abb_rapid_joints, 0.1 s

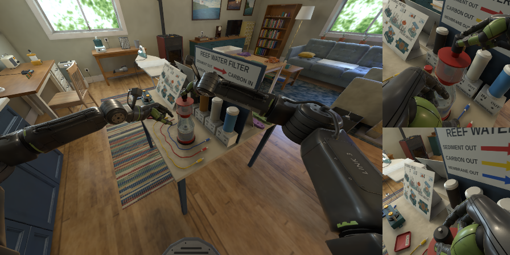R joints 91 18 -85 76 44 -53 118, 692 31 335, 38 68 -63, 88 -48 1, 12, tips 15 29 124, 15 66 125, 6 45 63, -10 43 56, -22 42 51. L joints 82 53 -84 103 77 -32 73, 559 95 271, 1 -77 -64, -100 -1 -1, 21, tips 15 -22 125, 16 -72 126, 6 -44 75, -10 -40 66, -21 -39 60. Torso joints 451. Base. Head 0 42. Camera 108 1 627, 74 0 -67, 0 -100 0
T_ROB_R: MoveAbsJ [91.2,17.8,-84.6,76.0,44.1,-53.1,118.2], vmax, fine, tool0;
T_ROB_R: g_MoveTo 11.9;
T_ROB_R: Set_thumb [15.1,28.5,124.1];
T_ROB_R: Set_index [15.5,66.1,124.9];
T_ROB_R: Set_middle [6.4,44.8,62.5];
T_ROB_R: Set_ring [-10.2,42.9,56.2];
T_ROB_R: Set_little [-21.8,41.6,51.4];
T_ROB_L: MoveAbsJ [82.3,53.3,-84.0,103.4,76.8,-31.8,72.7], vmax, fine, tool0;
T_ROB_L: g_MoveTo 21.5;
T_ROB_L: Set_thumb [14.9,-21.7,124.7];
T_ROB_L: Set_index [15.5,-72.4,125.5];
T_ROB_L: Set_middle [5.8,-43.8,74.5];
T_ROB_L: Set_ring [-9.5,-40.0,66.2];
T_ROB_L: Set_little [-21.4,-39.4,59.5];
Set_torso [451.2];
Set_base [0.0,0.0,0.0];
Set_head [-0.1,42.0];

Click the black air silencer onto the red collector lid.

T_ROB_R: MoveAbsJ [91.4,17.8,-84.4,75.9,44.3,-53.3,118.0], vmax, fine, tool0;
T_ROB_R: g_MoveTo 0.0;
T_ROB_R: Set_thumb [17.0,62.7,109.2];
T_ROB_R: Set_index [21.7,30.2,107.0];
T_ROB_R: Set_ring [-10.4,43.2,56.0];
T_ROB_R: Set_little [-21.2,40.8,51.5];
T_ROB_L: MoveAbsJ [82.3,53.5,-84.0,103.6,76.7,-31.8,72.9], vmax, fine, tool0;
T_ROB_L: Set_thumb [15.0,-21.5,124.7];
T_ROB_L: Set_index [15.4,-72.5,125.5];
T_ROB_L: Set_middle [5.7,-43.8,74.6];
T_ROB_L: Set_ring [-9.5,-40.0,66.3];
T_ROB_L: Set_little [-21.3,-39.5,59.5];
Set_base [0.1,0.1,0.0];
